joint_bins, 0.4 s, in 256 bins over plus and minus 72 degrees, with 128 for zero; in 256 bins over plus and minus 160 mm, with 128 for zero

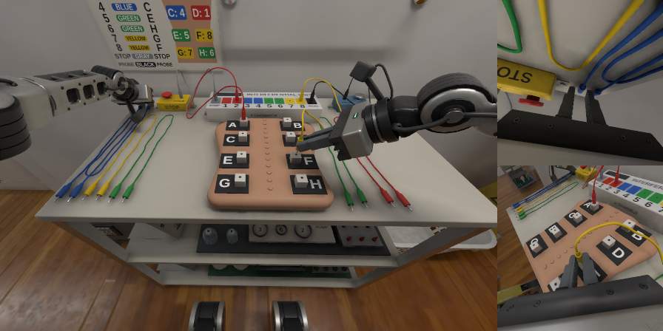R joints 114 68 -115 128 -82 32 -3, 423 -120 101, 39 67 -63, 86 -51 0, 11. L joints 90 29 -114 33 -82 31 -163, 756 378 22, 73 9 -67, -12 99 0, 20. Torso joints 231. Base. Head 0 46. Camera 121 0 345, 70 0 -72, 0 -100 0

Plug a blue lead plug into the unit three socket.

126 128 127 128 125 126 129 1 127 127 128 127 128 127 127 47 128 128 128 128 128 128
